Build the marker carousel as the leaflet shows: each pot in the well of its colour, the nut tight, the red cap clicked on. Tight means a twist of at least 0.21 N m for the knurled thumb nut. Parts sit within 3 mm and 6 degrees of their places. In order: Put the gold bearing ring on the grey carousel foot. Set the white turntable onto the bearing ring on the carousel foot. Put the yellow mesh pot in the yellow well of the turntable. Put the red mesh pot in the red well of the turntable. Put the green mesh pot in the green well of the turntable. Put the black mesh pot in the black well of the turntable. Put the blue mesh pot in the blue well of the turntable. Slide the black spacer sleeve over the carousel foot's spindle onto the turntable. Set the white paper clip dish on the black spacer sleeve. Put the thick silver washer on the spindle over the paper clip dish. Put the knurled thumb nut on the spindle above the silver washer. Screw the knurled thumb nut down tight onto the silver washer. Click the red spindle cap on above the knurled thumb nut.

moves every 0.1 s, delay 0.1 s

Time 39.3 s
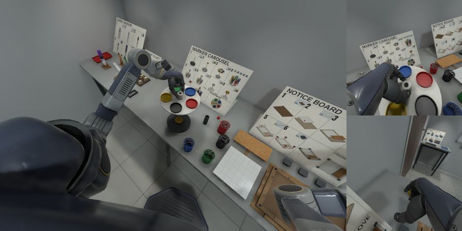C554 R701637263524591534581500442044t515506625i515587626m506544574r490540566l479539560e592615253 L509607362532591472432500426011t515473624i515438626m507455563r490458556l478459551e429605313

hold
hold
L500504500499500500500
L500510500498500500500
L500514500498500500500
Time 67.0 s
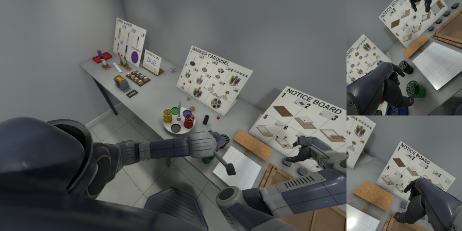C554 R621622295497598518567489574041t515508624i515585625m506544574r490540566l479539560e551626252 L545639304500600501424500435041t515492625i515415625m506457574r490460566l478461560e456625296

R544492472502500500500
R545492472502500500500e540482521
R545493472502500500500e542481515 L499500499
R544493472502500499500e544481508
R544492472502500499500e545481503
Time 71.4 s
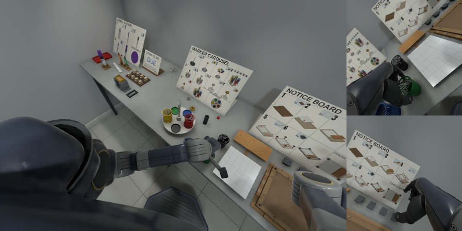C554 R672614265495596526566483573041t515508624i515585625m506544574r490540566l479539560e600604260 L545652304500600500423499436032t515487625i515421625m506457574r490460566l478461560e451629286

L498487500t501487498m500500497r500500497l501500497
L498474500t501485498i501516498m500500497r500500497e508493520
L499460500m500500497l501500498e515488531
L499451501m500500497r500500497l500500498e521483537
L497449508m500500497l500500498e521480537
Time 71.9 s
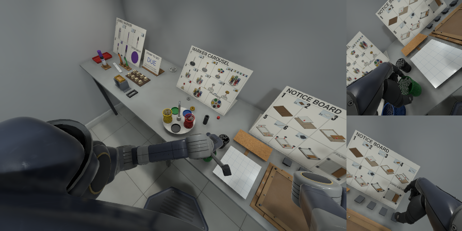C554 R672614265495596526566483573041t515508624i515585625m506544574r490540566l479539560e600604260 L544641304500600500423500436030t515486624i515424626m507457569r490460561l479461556e454626293

L494452518500501500500m500500497r500499497l500500498e516479534
L491463531500503500500e504482528
L488475542500504500500m500499497r500499498l500499498
L486486549500504500500
L486492552500505500500
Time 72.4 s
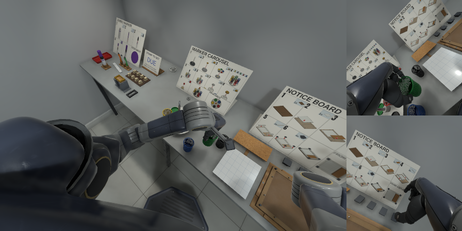C554 R672614265495596526566483573041t515508624i515585625m506544574r490540566l479539560e600604260 L541619317500600500421500439031t515486624i515424626m507456565r490459558l479460553e459616310

L487496552500505500500m500499499r500499499l500499499
L487496552500504499500
L486496552501504499500
L485496551501504500500t500484498r499499499l500499499e488485513
L481497549500504500500
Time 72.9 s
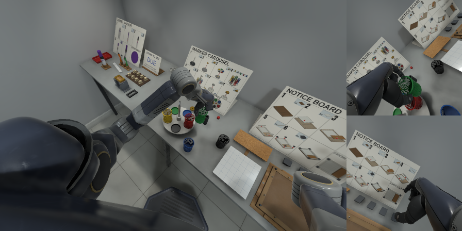C554 R672614265495596526566483573041t515508624i515585625m506544574r490540566l479539560e600604260 L535617343500600499416500445031t515486624i515424626m507455563r490458557l478459552e452611315

L475496547500505499500
L468496541501505499500
L461497535501504500500
L455502527501503500500
L454509520501503500500
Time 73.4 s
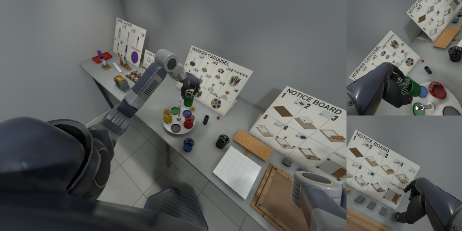C554 R672614265495596526566483573041t515508624i515585625m506544574r490540566l479539560e600604259 L522615368500600500412500453031t514486624i515424626m507455563r490457556l478458551e445605319

L464526513500503500500
L477540508e490514484
L489541503
L496533500
L499522499
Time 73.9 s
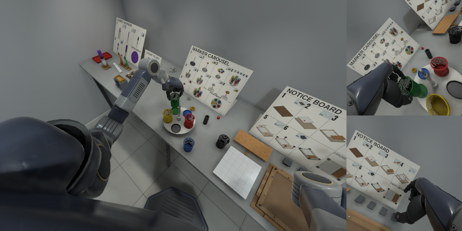C554 R673614265495596526566483573041t515508624i515585625m506544574r490540566l479539560e600604259 L504630377500600500410500457031t514486624i515424626m507455563r490457556l478458551e438610312

L500514499
L499507499
hold
hold
hold
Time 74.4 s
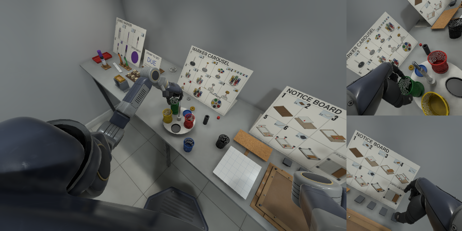C554 R672614265495596526566483573041t515508624i515585625m506544574r490540566l479539560e600604260 L504637377500600500410500457031t514486624i515424626m507455563r490457556l478458551e438613309

hold
L500499499
hold
L500499499
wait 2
L500505500500501499500
L501510500
L501511499499500499500
